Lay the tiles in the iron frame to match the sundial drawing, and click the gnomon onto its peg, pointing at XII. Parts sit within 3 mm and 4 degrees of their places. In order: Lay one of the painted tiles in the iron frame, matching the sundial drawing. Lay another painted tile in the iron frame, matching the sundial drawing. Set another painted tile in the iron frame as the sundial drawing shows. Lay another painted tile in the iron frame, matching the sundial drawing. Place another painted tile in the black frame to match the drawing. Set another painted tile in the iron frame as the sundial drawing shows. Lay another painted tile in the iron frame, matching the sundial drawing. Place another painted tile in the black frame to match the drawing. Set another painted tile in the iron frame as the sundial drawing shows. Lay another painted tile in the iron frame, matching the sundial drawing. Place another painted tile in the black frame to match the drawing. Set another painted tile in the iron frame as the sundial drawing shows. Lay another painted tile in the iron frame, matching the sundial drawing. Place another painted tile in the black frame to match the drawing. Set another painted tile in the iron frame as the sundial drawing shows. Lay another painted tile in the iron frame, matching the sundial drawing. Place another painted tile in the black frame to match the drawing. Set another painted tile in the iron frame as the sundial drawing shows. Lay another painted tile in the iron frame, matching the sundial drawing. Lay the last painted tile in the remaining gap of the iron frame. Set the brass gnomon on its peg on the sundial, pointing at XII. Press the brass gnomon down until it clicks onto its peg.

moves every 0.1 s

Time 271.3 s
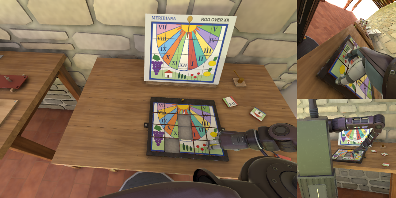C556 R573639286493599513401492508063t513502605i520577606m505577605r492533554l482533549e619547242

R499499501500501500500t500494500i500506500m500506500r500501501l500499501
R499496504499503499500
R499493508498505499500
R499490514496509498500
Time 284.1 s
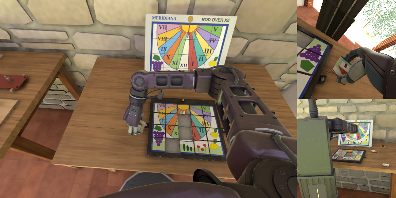C556 R492634307500600500465500406052t513506604i520571605m505571605r491535548l482534544e561578316

hold
hold
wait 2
R499500498
R500500497
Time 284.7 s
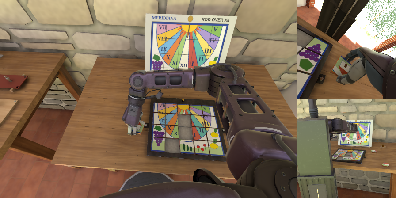C556 R492633307500600501466500406052t513506604i520571605m505571605r491535548l482534544e560577316

hold
hold
hold
hold
B497494504
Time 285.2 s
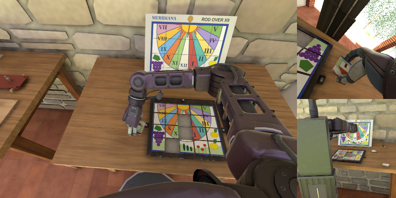C556 R492634306500600501466500406052t513506604i520571605m505571605r491535548l482534544e560577316

B492483511
B485471520
B480460527
B476451533
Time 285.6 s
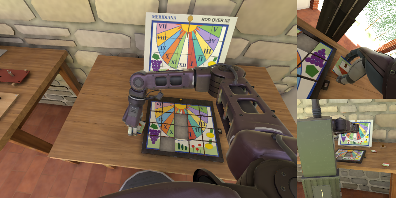C556 R492634306500600501466500406052t513506604i520571605m505571605r491535548l482534544e561577316

B474444537
B472441539
B472441539
B473443538
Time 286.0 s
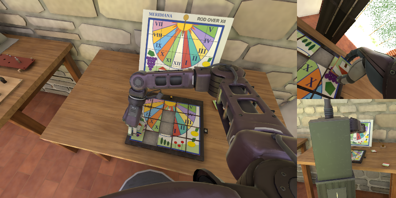C556 R492634306500600501466500406052t513506604i520571605m505571605r491535548l482534544e560577316

B475448535
B478455530
B483466523
B489477515
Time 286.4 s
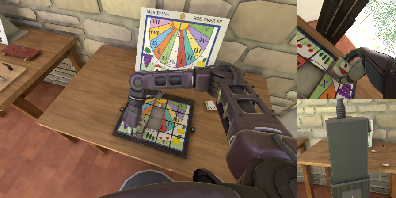C556 R491633306499600501466500406052t513506604i520571605m505571605r491535548l482534544e558577317

hold
hold
hold
hold
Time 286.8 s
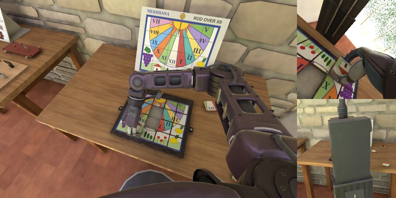C556 R491634306500600501466501406052t513506604i520571605m505571605r491535548l482534544e559577316

hold
hold
hold
hold
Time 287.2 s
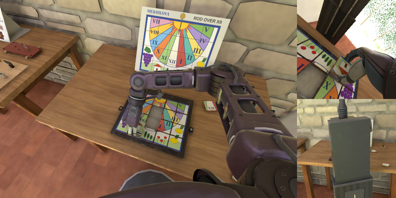C556 R492634306500600501466500406052t513506604i520571605m505571605r491535548l482534544e560577316

R497502499
R497505499e496497502
R495509500e493496503
R495510500500499500500e491497503
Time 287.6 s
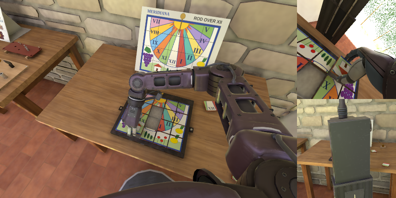C556 R491635306500600501466500406052t513506604i520571605m505571605r491535548l482534544e559577317

R495510500e492499502
R497507499e495500501
R499504499e498499501
hold
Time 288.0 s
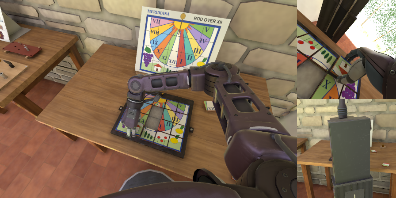C556 R490639306500600500467500406052t513506604i520571605m505571605r491535548l482534544e557576317

hold
hold
R498504498503500499500
R498508497505500498500
R498509497506500497500
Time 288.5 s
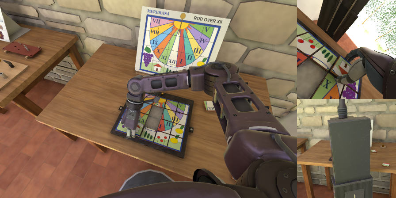C556 R490639306500600502467502406052t513506604i520571605m505571605r491535548l482534544e556576318

R498507497504500498500
R498505498
R499503499
hold
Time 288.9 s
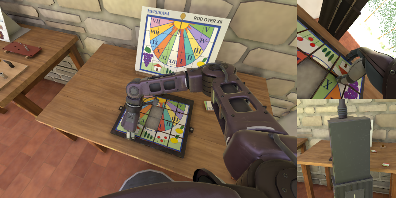C556 R489642306503600507467507406052t513506604i520571605m505571605r491535548l482534544e555577318

R499500499
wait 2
Rt500504500i499498500m500498500
Rt500499500i500499500m500499500
Rt500498500i500502500m500502500
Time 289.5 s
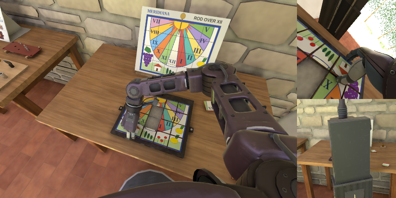C556 R489643306503600507467507406053t512505604i520571605m505571605r491535548l482534544e555577318

Rt500496500i500505500m500504500
Rt500496500i500507500m500507500r500500502l500500501
Rt500497500i500505500l500499503
Rt500499500m500503500r500499505
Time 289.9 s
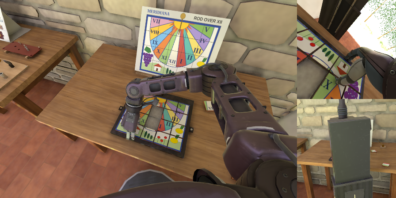C556 R489642306503600507467507406063t512501604i520577605m505577605r491535550l482534545e555577318

Rl500500503
R500497499r500499504l500500502
R500493499
R499490499l500500501
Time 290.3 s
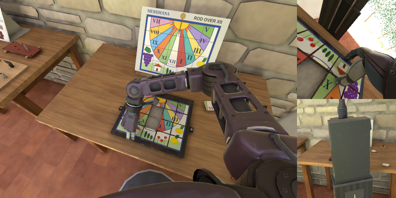C556 R490641306502600507467507406064t512501604i520577605m505577605r491534554l481534548e555576318

R499490499r500500501l501500501
R499492499
hold
hold
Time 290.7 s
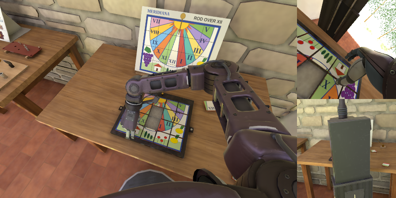C556 R490638306503600507467507406064t512501604i520577605m505577605r491534555l482534549e556575318

Rl500499501
hold
R500499499t500495500i500506500m500506500
R505497497500501500500
R512493494499501500500
R523490489498502501500i500501500
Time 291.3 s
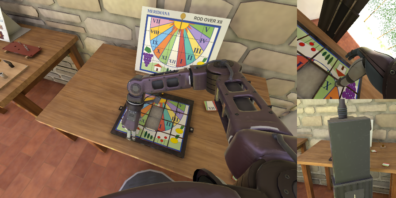C556 R491638305503600507467507406073t512497604i520583605m506582605r491534555l482533550e558574318

R533489485497502501500
R543491481496503501500e547492486
R549493479496504501500e551491481
R552495477497504501500e554491475
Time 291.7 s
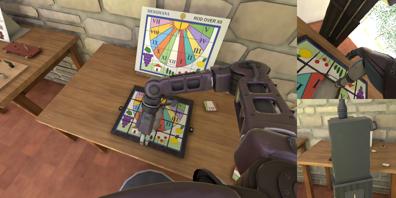C556 R507634299501600502463502407075t512496604i520583605m506583605r491534555l482533550e575571313

R551498476498504500500e552492471
R552500476498503500500
R552500477499503500500
R552500477499504500500
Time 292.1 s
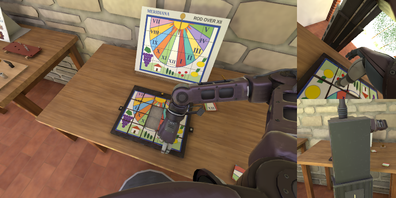C556 R526634290499600500458500409075t512496604i520583605m506583605r491534555l482533550e594568300

R552500477500504499500
R552500476499504499500
R552499477500503499500
R551500477500503499500
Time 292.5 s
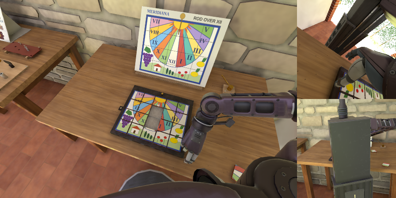C556 R546633281500600500454500411075t512496604i520583605m506583605r491534555l482533550e610563281

R552500477500504499500
R552500477499504499500
R551500478499504500500
R551500478500504500500
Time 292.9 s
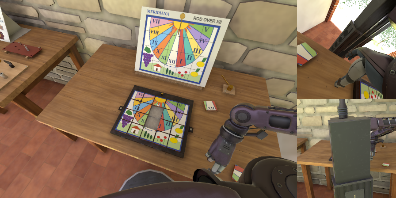C556 R566634273500600500449500414075t512496604i520583605m506583605r491534555l482533550e618555259

R551501478500504499500e505480451
R546504480500503499500e502484460
R541507483500502499500e500486473
R531509487500502499500e499489487
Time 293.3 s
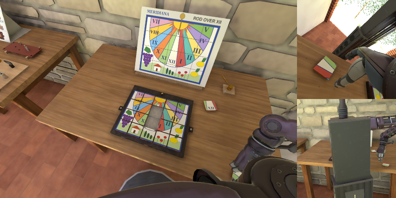C556 R585635265499600501445500416075t512496604i520583605m506583605r491534555l482533550e619548243

R522509491
R513508495
R507506498
hold
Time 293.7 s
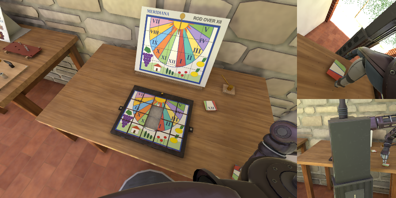C556 R591638262500600500444500417075t512496604i520583605m506583605r491534555l482533550e619546242

R499501500
hold
hold
R499500500500501500500
R499501501t500505500i500495500m500495500
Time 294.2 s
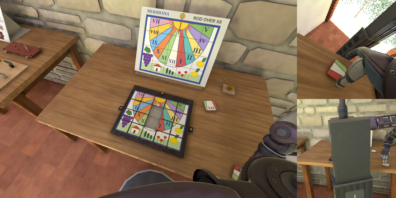C556 R591639262500600500444500417075t512496604i520583605m506583605r491534555l482533550e619546242

R499508501
R498516501499500500500t500505500i500495500m500495500
R498520501t500505500i500495500m500495500
R499517501t500505500i500495500m500495500
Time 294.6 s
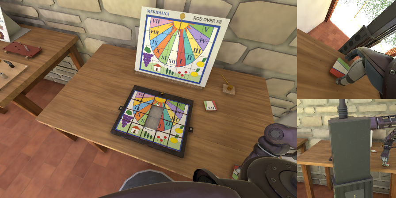C556 R591644262500600499444500417063t513502604i520577605m505577605r491534555l482533550e619549246

R499512500t500505500i500495500m500495500
R499507500500500500500t500505500i500495500m500495500
Rt500505500i500495500m500495500
R499501501t500499500i500499500m500498500
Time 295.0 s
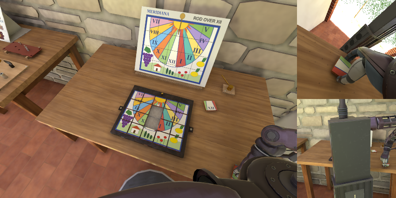C556 R591647262500600499444499417053t513506604i520572605m505572605r491534555l482533550e619550249

R499501501t500504500i500498500
Rt500510500i500496500m500497499r500500498l501501498
Rt501514499i500495500m500495499
Ri499494500r500500497
Rt501513499i499493500m500493499l500500498
Rr500500498
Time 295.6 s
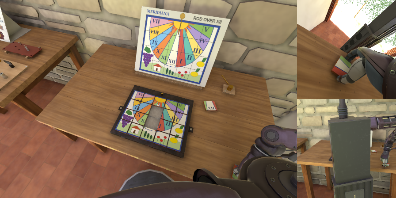C556 R591647262500600499444499417052t513507604i520572605m506572605r491534553l482533548e619550249

Rr500500498l500500498
Rr500500498l500500498
hold
Rr500500498l500501498
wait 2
Rr500501498l500501499
R498500501
hold
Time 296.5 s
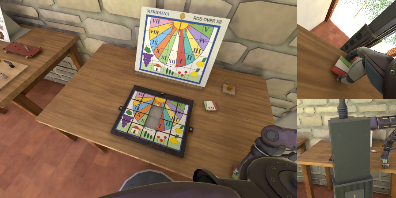C556 R591647262500600499444499417052t513507604i520571605m506571605r492534548l481535543e619550249

hold
hold
R499491500t500511500i500494500m499494500r500501499l500500499
R498482501m499495500
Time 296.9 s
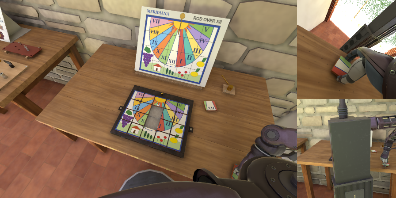C556 R591646262500600499444499417052t513507605i520571605m505571605r492535547l481535543e619550249

R494474504500503500500t500510500i500495500
R488471510500505500500t500510499m500496499r500501500
R479474518500510500500t500509499
R471480525500514500500l501500501
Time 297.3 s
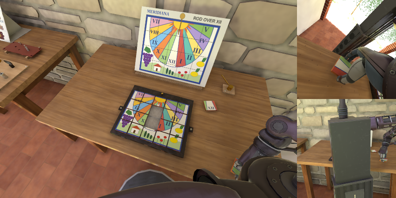C556 R586635267500600500437500423052t513507604i520571605m505571605r492536547l481535542e619547244

R463489532500518500500i500496500
R458495536500520500500m500496500
R454499539501521500500
R454500539501521500500t500508500
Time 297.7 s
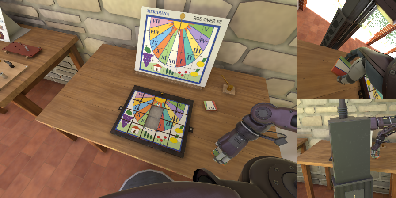C556 R573634279500600500421500439052t512507604i520571605m505572605r492536547l482535543e619551252

R454500539500522500500r500500501
R454500539500522500500
R455500539500522500500
R455500539501522500500
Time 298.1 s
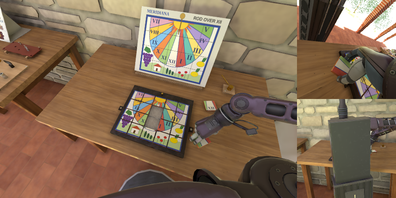C556 R554634295501600499406500467052t512507604i520571605m505572605r492536548l482535543e616557265

R455500539501522500500
R454500539501522501500e484510538
R454500539501522501500e481509539
R454499540501522500500
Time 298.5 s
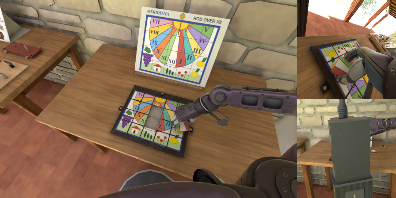C556 R537634310500600499400500495052t512507604i520571605m505572605r492536548l482535543e611562279

R455500538501521500500
R455501538501521500500
R458504535501520500500
R463507531501518500500
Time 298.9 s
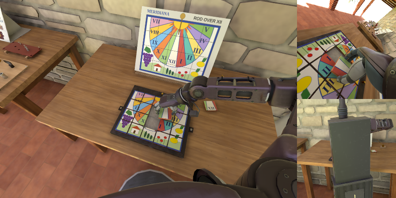C556 R521634324500600499402501521052t512507604i520571605m505572605r492536548l482535543e601566293

R472510524501514500500
R480511517501510500500
R488509510
R493506505501503500500
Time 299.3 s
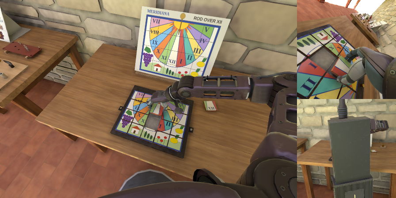C556 R514638330500600499405500533052t512507604i520571605m505572605r492536548l482535543e594570300

hold
hold
R500500499501500500500
hold
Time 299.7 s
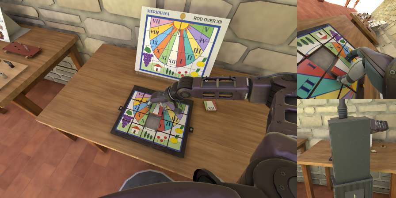C556 R514639331500600500406500534052t512507604i520571605m505572605r492536548l482535543e593571300

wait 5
R499499499
hold
hold
R498503498
R498506497
R498508497500501500500t501509500i499496500
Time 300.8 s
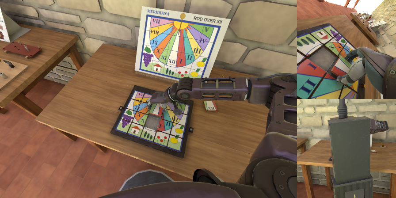C556 R514640330500600500406500533052t512507604i520571605m505572605r492536548l482535543e593572300

R498507498
R498504499
R499502500
hold
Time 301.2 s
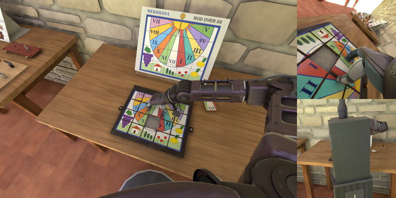C556 R513642330500600500406500534052t513507605i520572605m505572605r492536548l482535543e593573300

R499500499
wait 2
Rt500506500i500497500m500497500
Rt500502500i500499500m500499500
Rt500499500i500501500m500501500
Rt500497500i500503500m500503500
Rt500496500i500505500m500505500
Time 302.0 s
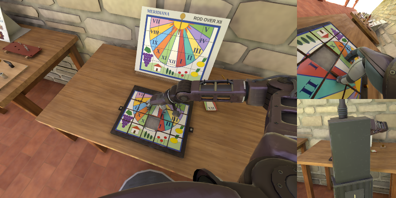C556 R513642330500600500406500534055t513505605i520573606m505573606r492536548l482535543e593573300

hold
Ri500502500
hold
R499499499t500499500
R499495499
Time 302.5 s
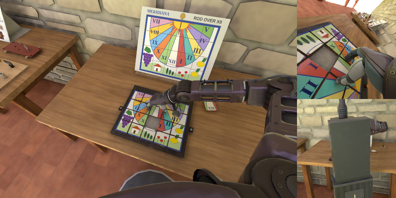C556 R513642330500600500406500534062t513502605i520577606m505577606r492536548l482535543e593573300

R499491499m500501500r500500501l500500501
R500489499r500500503l500500502
R499491500i500501500r500498505l500498504
R499494500r500499503l500499502
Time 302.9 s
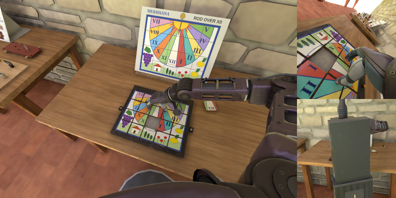C556 R513638330500600500406500534063t513501605i520577606m505577606r492536551l482535545e593571300

Rl501498503
Rr500500502l501499503
hold
hold
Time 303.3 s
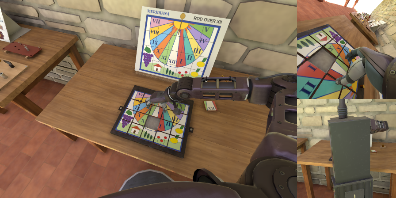C556 R513638330500600500406500534064t513501605i520577606m505578606r492535554l483533549e593571300

R506497500500499500500t500494500i500506500m500506500r500500501l500500501
R514494501500498500500r500499501
R527491503500496500500
R537490505500495500500
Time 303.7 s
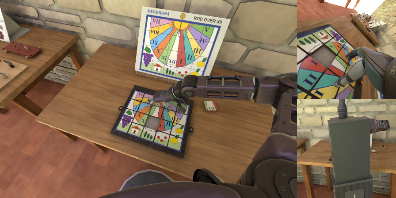C556 R519636330500600500405500532075t512496605i520583606m505583606r492534555l482533550e597569297

R547492506500493500500
R554494507500492500500
R557496508500491499500
R557498508500491499500
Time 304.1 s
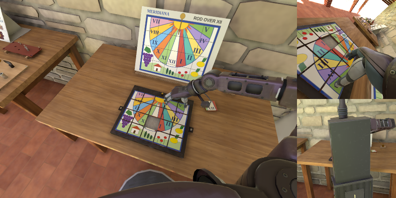C556 R538634333500600500403500523076t512495605i520583606m505583606r492534555l482533550e605564288

R558499508500491500500
R558500508500492500500e510494485
R559500508500492500500
R556501508500492499500
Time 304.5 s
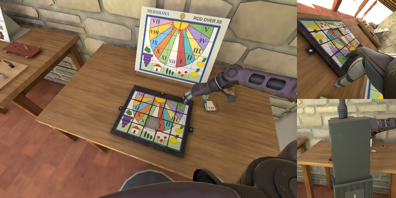C556 R561634336500600500401500512076t512495605i520583606m505583606r492534555l482533550e609562282

R552504507500492499500
R546507507500493499500
R535509505500495500500
R524510503500496499500
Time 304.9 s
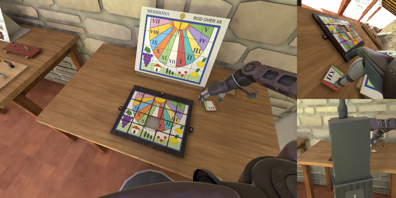C556 R579636339499600500400499503076t512495605i520583606m505583606r492534555l482533550e609564282

R514508502
R507506501
hold
R500501499500499500500
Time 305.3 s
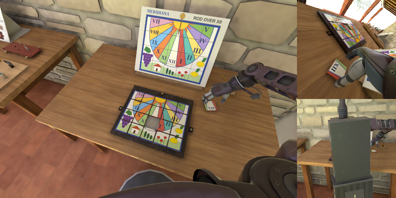C556 R583639339500600500400500501076t512495605i520583606m505583606r492534555l482533550e608565283

hold
hold
hold
R498508500t500505500i500496500m500496500
